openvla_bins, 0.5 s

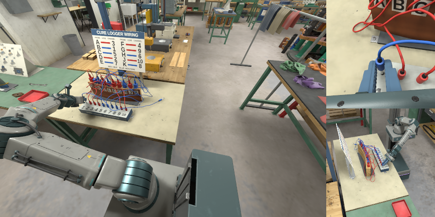R -580 -67 863, -4 -13 99, 100 -2 4, 12. Base. Head -77 47. Camera 680, 0 -68 -73

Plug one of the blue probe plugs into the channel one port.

128 146 147 128 128 128 1 128 128 128 128 128
